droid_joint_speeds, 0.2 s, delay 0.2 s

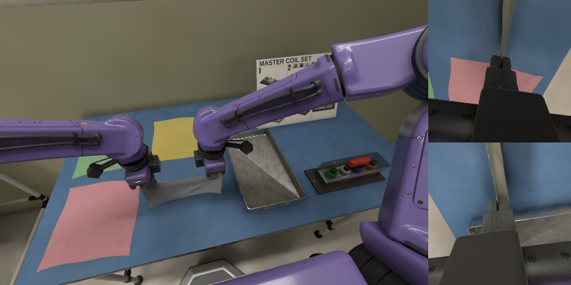R joints 144 18 45 120 -31 -63 -7, 388 -67 131, 0 0 -100, 100 1 0, 2. L joints 144 29 43 124 -35 -68 -7, 391 114 137, 0 0 -100, -100 0 0, 2. Torso joints 742. Base. Head -12 50. Camera 125 -16 603, 63 -13 -77, -21 -98 0

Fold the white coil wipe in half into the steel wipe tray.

[0.12, -0.19, 0.00, -0.29, 0.38, -0.19, 0.39, 0.97, -0.22, 0.05, 0.17, -0.44, 0.12, -0.39, -0.53, 0.98, -0.002, 0.000, 0.000, 0.00, 0.00, 0.00]
